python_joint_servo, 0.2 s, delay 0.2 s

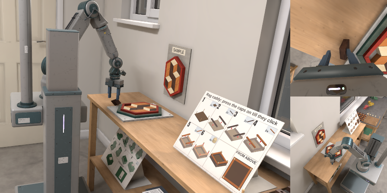R joints 54 32 -18 125 23 26 -37, 204 -380 52, 0 0 -100, -80 -59 0, 52. Torso joints 482. Base. Camera -1525 225 585, 87 -42 -27, -41 -91 9
arm.servo_j([0.941, 0.563, -0.319, 2.179, 0.403, 0.453, -0.644])
arm.gripper.move(0.052)
torso.move(0.482)
base.move(0.000, 0.000, 0.000)

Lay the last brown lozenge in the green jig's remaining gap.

arm.servo_j([0.928, 0.561, -0.319, 2.183, 0.404, 0.451, -0.633])
